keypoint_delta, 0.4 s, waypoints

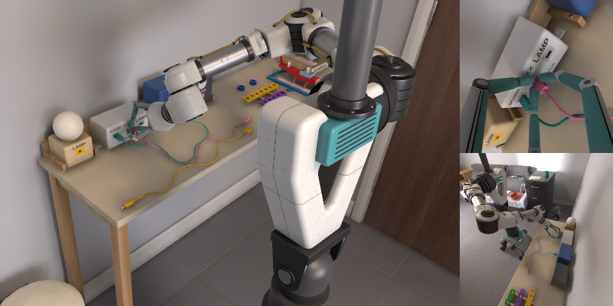R -224 777 1175, -58 63 52, 47 78 -41, 11, tips 0 -11 200, 12 4 200, -12 2 199. Base. Camera 831, 5 58 81, 100 -8 0

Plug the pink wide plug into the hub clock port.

R504505499507512494497495503i481496494m519497494 B500500500
